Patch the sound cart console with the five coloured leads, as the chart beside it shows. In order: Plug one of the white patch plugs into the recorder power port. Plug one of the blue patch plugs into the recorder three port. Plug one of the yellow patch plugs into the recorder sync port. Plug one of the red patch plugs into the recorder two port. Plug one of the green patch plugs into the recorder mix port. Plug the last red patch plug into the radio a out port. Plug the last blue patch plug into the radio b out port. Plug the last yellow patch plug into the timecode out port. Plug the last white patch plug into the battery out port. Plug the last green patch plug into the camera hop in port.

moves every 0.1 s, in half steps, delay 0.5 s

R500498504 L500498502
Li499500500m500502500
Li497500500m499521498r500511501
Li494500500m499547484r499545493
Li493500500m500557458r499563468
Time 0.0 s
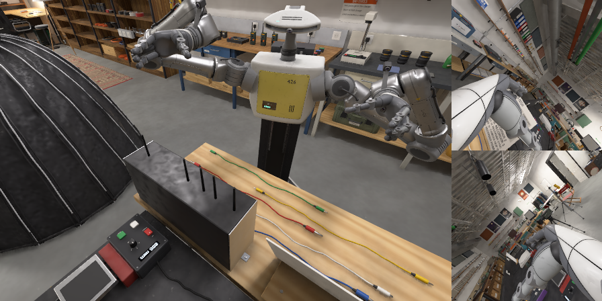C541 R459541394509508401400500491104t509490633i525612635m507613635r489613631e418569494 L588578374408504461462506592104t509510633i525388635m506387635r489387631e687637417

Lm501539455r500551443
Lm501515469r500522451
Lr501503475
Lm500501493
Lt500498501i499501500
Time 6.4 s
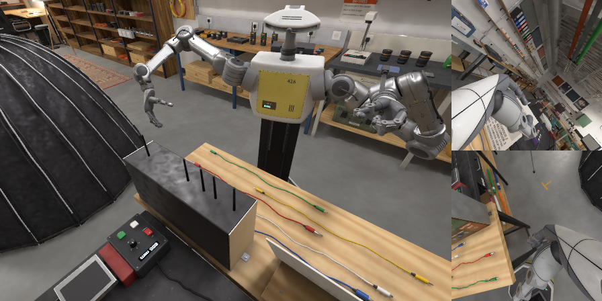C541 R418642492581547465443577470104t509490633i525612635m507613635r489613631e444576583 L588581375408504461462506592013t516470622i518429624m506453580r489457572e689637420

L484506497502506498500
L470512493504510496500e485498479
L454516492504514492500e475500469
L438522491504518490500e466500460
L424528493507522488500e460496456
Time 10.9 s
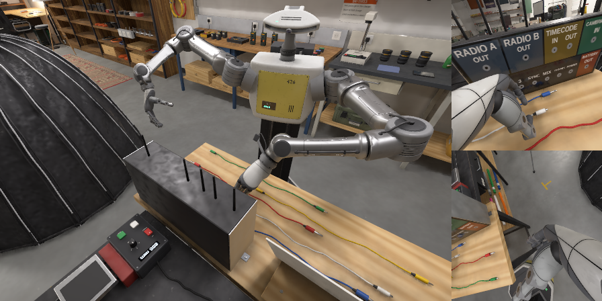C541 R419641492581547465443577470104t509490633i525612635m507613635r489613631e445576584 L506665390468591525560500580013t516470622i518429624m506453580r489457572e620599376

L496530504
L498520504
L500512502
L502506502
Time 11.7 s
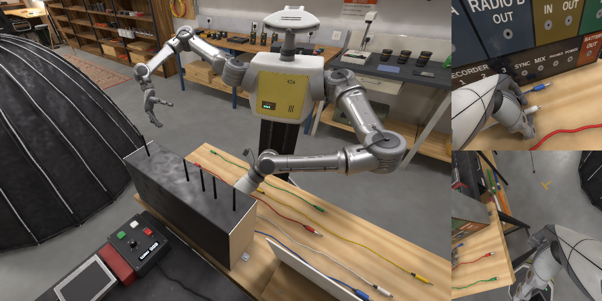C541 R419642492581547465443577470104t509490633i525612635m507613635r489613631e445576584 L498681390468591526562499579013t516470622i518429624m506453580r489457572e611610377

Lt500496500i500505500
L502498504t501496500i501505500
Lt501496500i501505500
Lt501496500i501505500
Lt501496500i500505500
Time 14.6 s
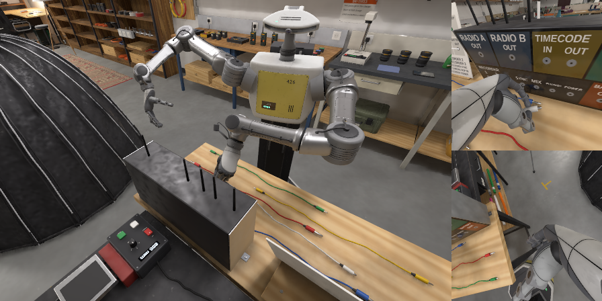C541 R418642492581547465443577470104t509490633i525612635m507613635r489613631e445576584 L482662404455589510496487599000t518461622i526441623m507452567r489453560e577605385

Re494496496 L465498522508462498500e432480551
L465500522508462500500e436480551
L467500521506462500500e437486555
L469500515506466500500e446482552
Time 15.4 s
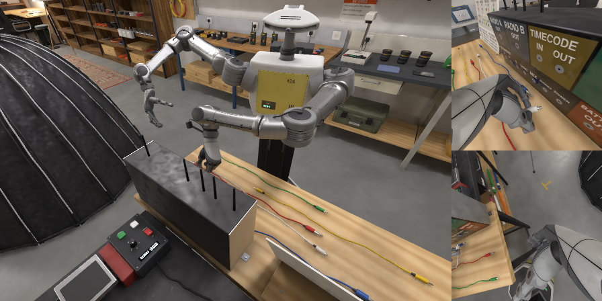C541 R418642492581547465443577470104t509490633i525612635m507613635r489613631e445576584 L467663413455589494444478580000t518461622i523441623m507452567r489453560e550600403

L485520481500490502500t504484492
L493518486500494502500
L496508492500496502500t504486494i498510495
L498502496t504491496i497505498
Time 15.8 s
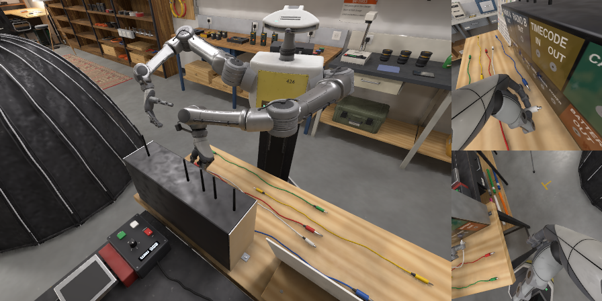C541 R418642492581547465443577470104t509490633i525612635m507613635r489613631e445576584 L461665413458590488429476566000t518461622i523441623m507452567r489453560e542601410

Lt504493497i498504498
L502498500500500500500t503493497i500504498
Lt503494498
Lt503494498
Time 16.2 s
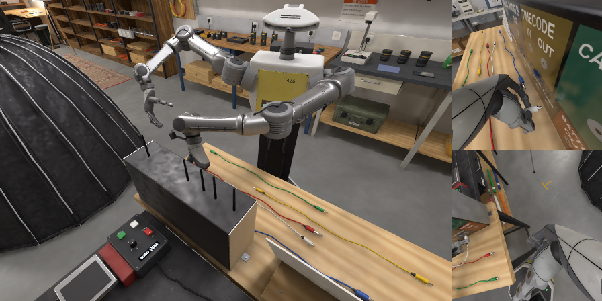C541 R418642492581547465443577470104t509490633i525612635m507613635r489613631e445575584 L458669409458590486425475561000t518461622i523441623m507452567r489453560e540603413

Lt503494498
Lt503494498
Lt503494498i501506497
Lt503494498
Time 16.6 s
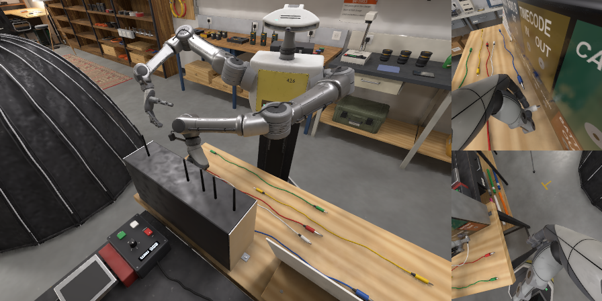C541 R418642492581547465443577470104t509490633i525612635m507613635r489613631e445575584 L457670409458590486425475561000t518461621i519438624m507452567r489453560e540603414

L500496500500498500500t503494498
L500496498502496498500t503494498
Lt503494498
L502498500t503494498
Lt503494498
Lt503494498
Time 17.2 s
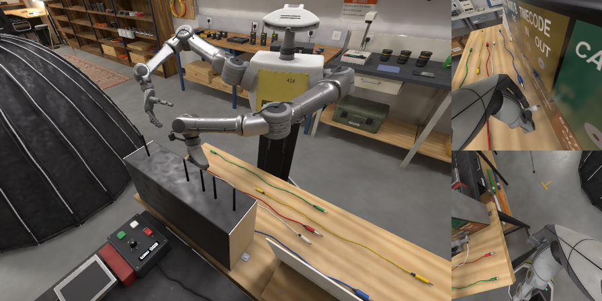C541 R418642492581547465443577470104t509490633i525612635m507613635r489613631e445575584 L457670409458590486425475561000t518461621i519438624m507452567r489453560e540603414

Lt503494498
Lt503494498
Lt503494498
L506498504t502494498
L508498508e496492504
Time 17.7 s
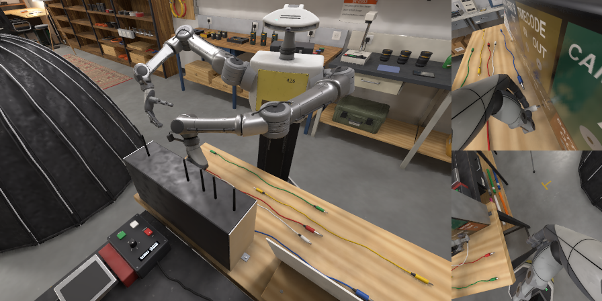C541 R418642492581547465443577470104t509490633i525612635m507613635r489613631e445575584 L457670408459590486423475559000t518461621i519438624m507452567r489453560e539603415

L510498508e498488502
L508496508t502493498i501507497e494488506
Lt502493498e496490506
Lt502493498i501508497
L504498502t502493497
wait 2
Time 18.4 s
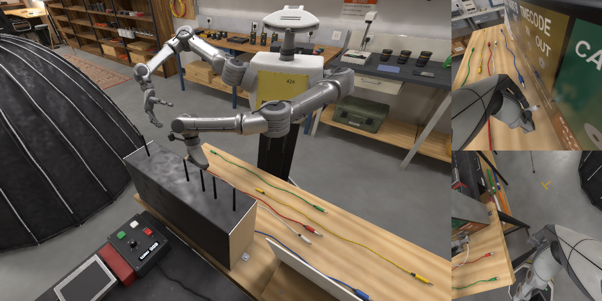C541 R418642492581547465443577470104t509490633i525612635m507613635r489613631e445576584 L458670409459590486423475559000t518461622i519438624m507452567r489453560e539601414

hold
hold
Le500528502
Le506550498
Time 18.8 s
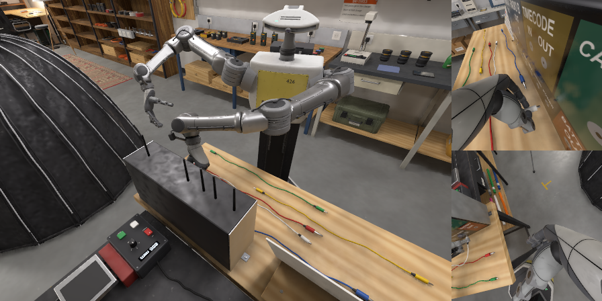C541 R418642492581547465443577470104t509490633i525612635m507613635r489613631e445576584 L458670410459590486423475559000t518461622i519439624m507452567r489453560e539600414

Lt502492497e504560502
Lt502489496i502510495e504558506
L500498500500498500500t502488496i502512494
L498498496500496500500t503486495i503514493
L496498494500494500500
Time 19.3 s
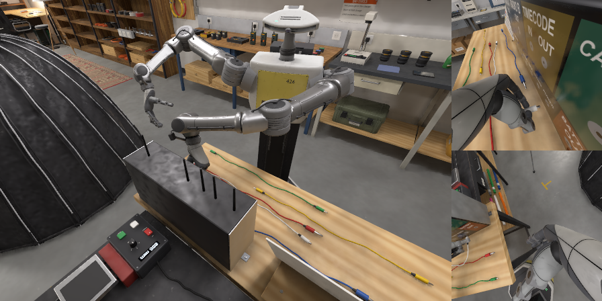C541 R418642492581547465443577470104t509490633i525612635m507613635r489613631e445576584 L458670410459590486423475559000t518461622i519439624m507452567r489453560e540605413

L496498494t503485494i503514493
L496496494500496500500
L496496494500494500500
hold
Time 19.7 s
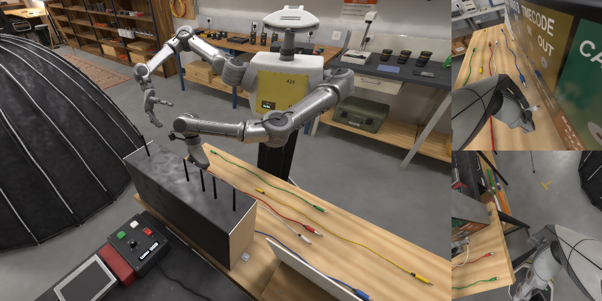C541 R419641492581547465443577470104t509490633i525612635m507613635r489613631e445576584 L458670409460591486423475558000t518461622i519439624m507452567r489453560e540612414

Lt503490496i497508496
L504496500500500500500t503492497i497506497
L504498500t503492497i498506497
Lt503492496
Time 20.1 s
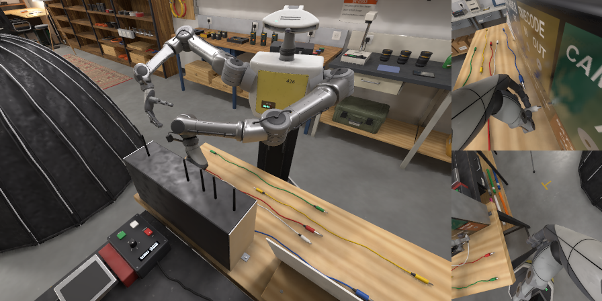C541 R418642492581547465443577470104t509490633i525612635m507613635r489613631e445576584 L456670408461591486421475556000t518461622i524440624m507452567r489453560e539611416

L502498502t503492496
Lt503492496
Lt503492497
Lt503492497
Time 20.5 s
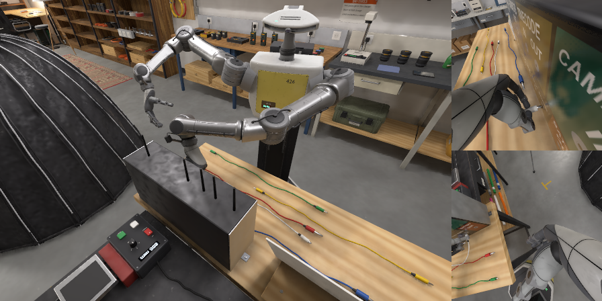C541 R418642492581547465443577470104t509490633i525612635m507613635r489613631e445576584 L456669407461591485420475554000t518461623i520440624m507452567r489453560e539611417

Lt503492497
L506498504t503492497
L508498506t503492497
L508498508t503492497
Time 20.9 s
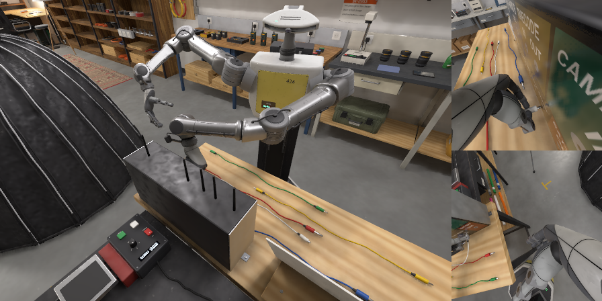C541 R418642492581547465443577470104t509490633i525612635m507613635r489613631e445576584 L456670408461591485420475554000t518461622i519440624m507452567r489453560e538611417

L508498508t503492497e498492502
L508498506t503492497e496486502
L506496502t503491497e498488502
Lt503491496e494492506
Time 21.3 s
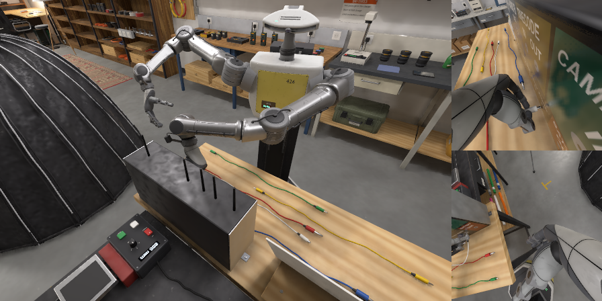C541 R418642492581547465443577470104t509490633i525612635m507613635r489613631e445576584 L456670408461591485420475554000t518461622i519440624m507452567r489453560e539611416

L504496500502500500500t503491496
Lt503491496
Lt503491497
L502498502
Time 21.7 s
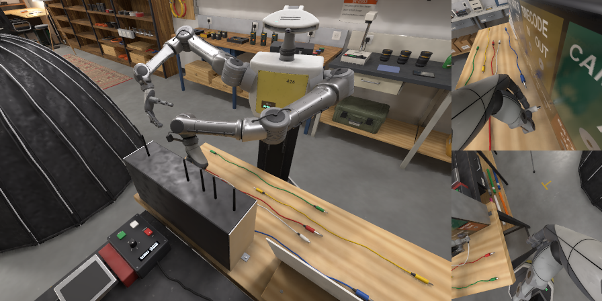C541 R418642492581547465443577470104t509490633i525612635m507613635r489613631e445576584 L457670409461591485420475555000t518461622i519440624m507452567r489453560e539610416

hold
hold
L502498500
L500496496500498498500e491506514
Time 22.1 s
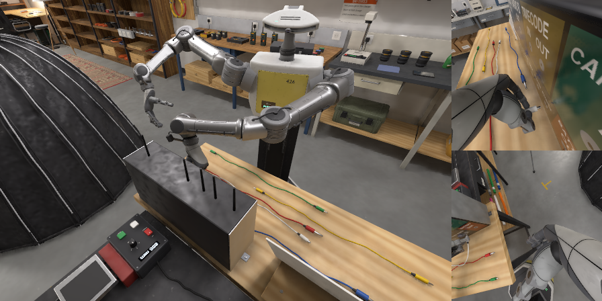C541 R418642492581547465443577470104t509490633i525612635m507613635r489613631e445576584 L457669409461591486420474554000t518461622i519440624m507452567r489453560e539609415

L498496496
hold
hold
hold
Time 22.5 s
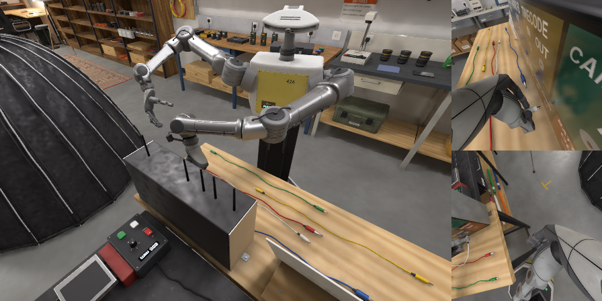C541 R418642492581547465443577470104t509490633i525612635m507613635r489613631e445576584 L457670409461591486420474554000t518461622i519440624m507452567r489453560e539609416

L506498504
L510498506
L510498508e496490502
L508498508e498488502
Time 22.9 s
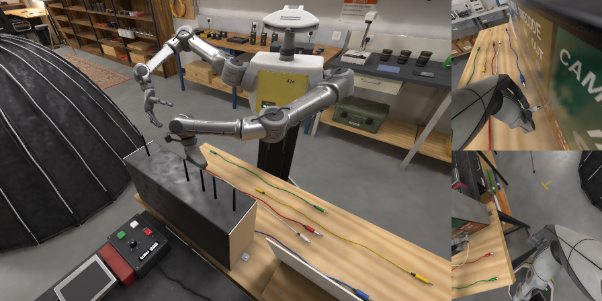C541 R418642492581547465443577470104t509490633i525612635m507613635r489613631e445576584 L457669408462591486419475554000t518461622i519440624m507452567r489453560e538610417

L506496506t503490496i501508497e496486504
L506498502502498500500t503489495i501508496e496492504
Lt503489495e496496506
hold
Lt503492497i501506498
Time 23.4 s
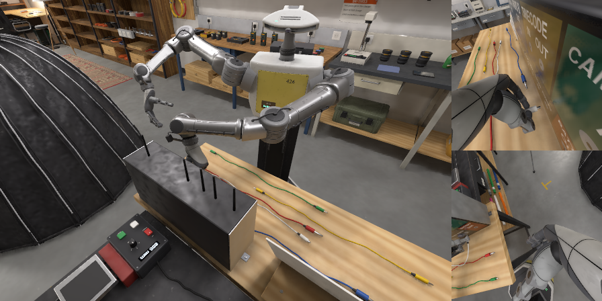C541 R419642492581547465443577470104t509490633i525612635m507613635r489613631e445576584 L458669409462591485419475554000t518461622i519440624m507452567r489453560e539608416

Lt503492497
Lt502492496i501506497
Lt502492497
hold
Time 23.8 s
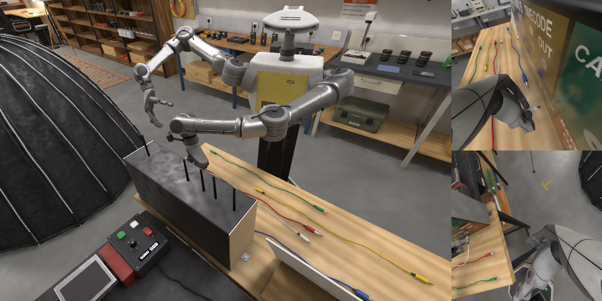C541 R418641492581547465443577470104t509490633i525612635m507613635r489613631e445575584 L458669410462591486419475553000t518461622i519440624m507452567r489453560e539607416

L502496498504500506500
L502496496509500512500e517496479
L502496494511500517500
L502496494511500517500t502491496i501507497e519498475
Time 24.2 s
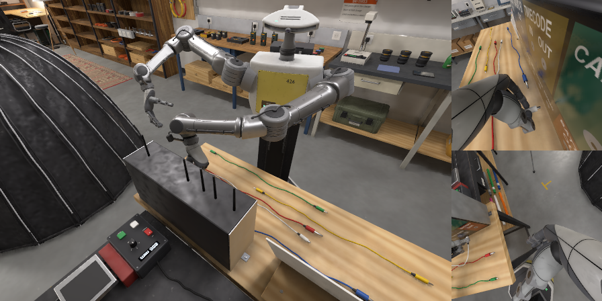C541 R418642492581547465443577470104t509490633i525612635m507613635r489613631e445576584 L458669410462591486419475553000t518461622i519439624m507452567r489453560e539607416

L502496496513500515500t502490496i501508497e519496477
L502496496511502513500i502509496
L502496496508502508500t502491496i501507497e509494488
L502498500504500504500t502492496i501506497
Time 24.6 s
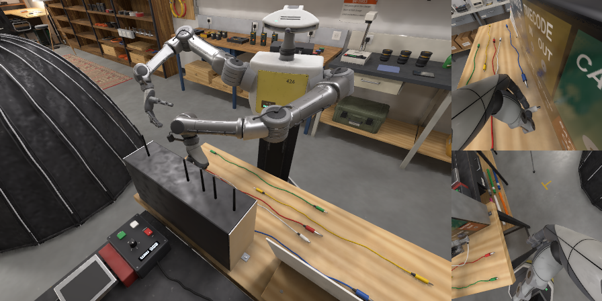C541 R418642492581547465443577470104t509490633i525612635m507613635r489613631e445576584 L457669409457590489420468552000t518461622i519439624m507452567r489453560e542607412

Lt502492497
Lt502492497
hold
hold
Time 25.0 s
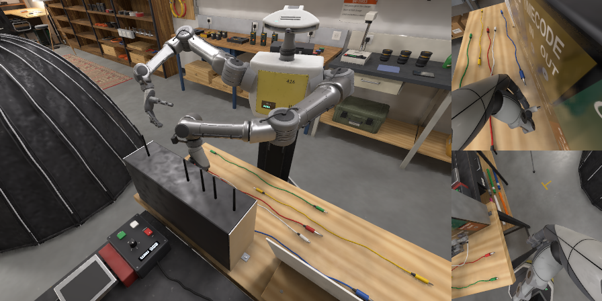C541 R418642492581547465443577470104t509490633i525612635m507613635r489613631e445576584 L457669409449586496424457549000t518461622i519440624m507452567r489453560e546606407

L502498498e494492506
L498498496502496500500e490488510
L496498494502494500500e489488512
L496498494e489490512
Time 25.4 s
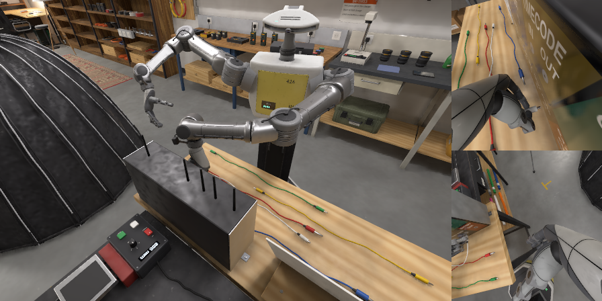C541 R418642492581547465443577470104t509490633i525612635m507613635r489613631e445576584 L457669408448585497425456548000t518461622i519440624m507452567r489453560e546606407

L498496494e494488508
L500498496e490490510
L500498496e490490510
Le494488508
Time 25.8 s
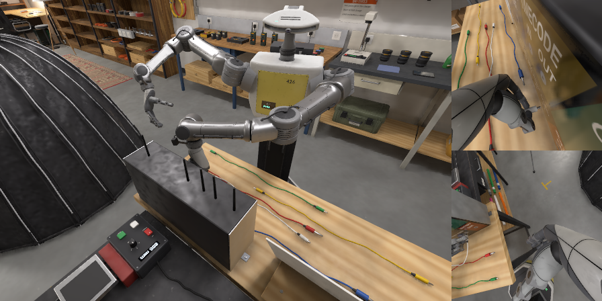C541 R419642492581547465443577470104t509490633i525612635m507613635r489613631e445576584 L456669407448585497423455546000t518461622i519440624m507452567r489453560e545604408

Re496504496
hold
L502500500t502491496i502509496
Lt501492497i501507497
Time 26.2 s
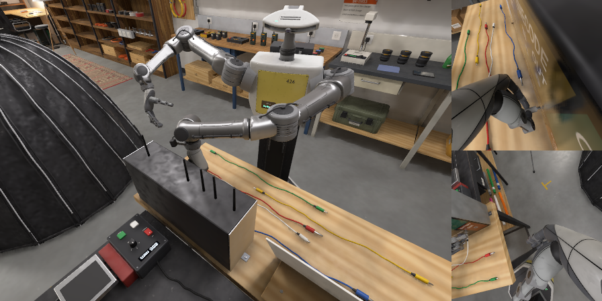C541 R419641492581547465443577470104t509490633i525612635m507613635r489613631e445575584 L455669406448585496423455546000t518461622i519439624m507452567r489453560e544601409

Lt502491497i502509496
Lt502489496i502511495
Lt501493497i501508496
Lt501491496i501510495
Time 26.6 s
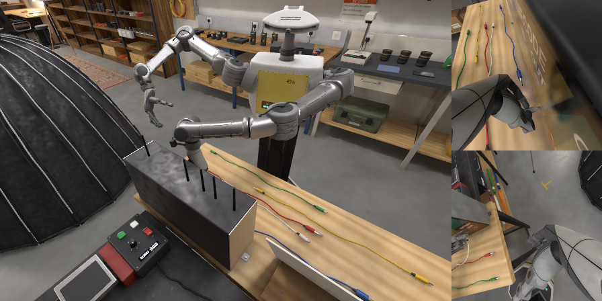C541 R418641492581547465443577470104t509490633i525612635m507613635r489613631e445576584 L455669406448585496423455546000t518460622i519439624m507452567r489453560e544601409

L500498500t502489495i502512494
L500498498498500502500t502488495e492490508
L498498494496500504500t502488495i503513493e494482506
L496496490496500504500t502485494i503515492e494486508
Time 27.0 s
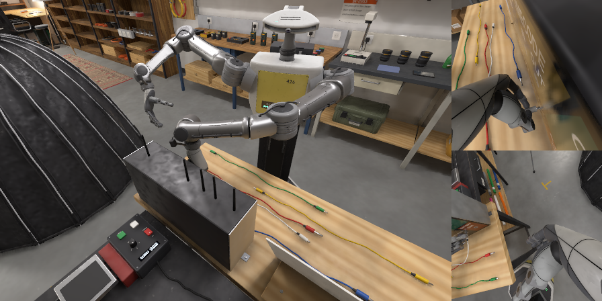C541 R419642492581547465443577470104t509490633i525612635m507613635r489613631e445576584 L455669406448585496423455546000t518460622i519439625m507452567r489453560e544601409

L493496488496502504500t502483493i503518490e492490508
L493498488496502504500t502481492i502520488e492496508
L493500488t503479490i503523485e492500508
L496498492498500502500t503477488i506525484e494502506
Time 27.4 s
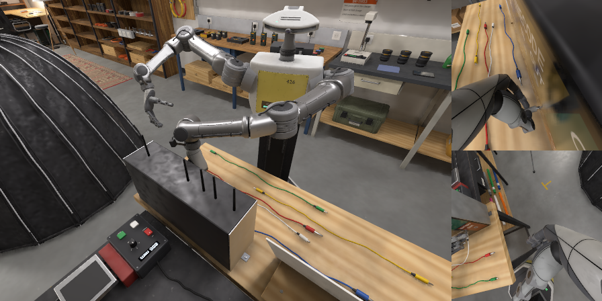C541 R419642492581547465443577470104t509490633i525612635m507613635r489613631e445576584 L455669406447585495424455547000t518460622i520439625m507452567r489453560e544599409

Lt503477488e494502504
L498498494t503477488
Lt503477488
L496498492t503477488i506525483
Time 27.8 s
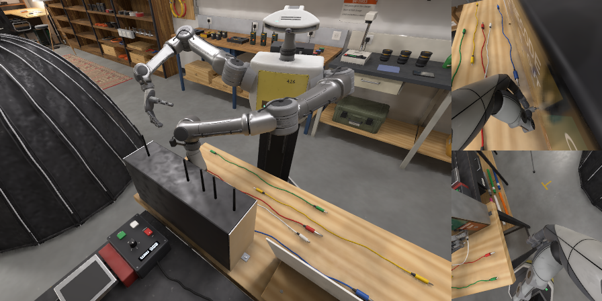C541 R419642492581547465443577470104t509490633i525612635m507613635r489613631e445576584 L454669404446584494425455548000t518460622i519438625m507452567r489453560e543598409

L494498490t503477488
L493498488t503477489
Lt503477489
Lt503477489
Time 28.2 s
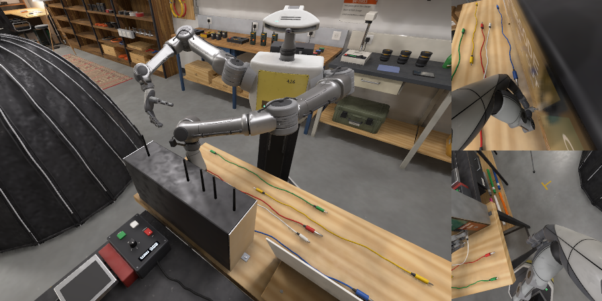C541 R419641492581547465443577470104t509490633i525612635m507613635r489613631e445576584 L453669404445583494425455548000t518460622i519438625m507452567r489453560e543598409

Lt503477489
Lt502477489
L498498494t502477489
L502498498t502477489
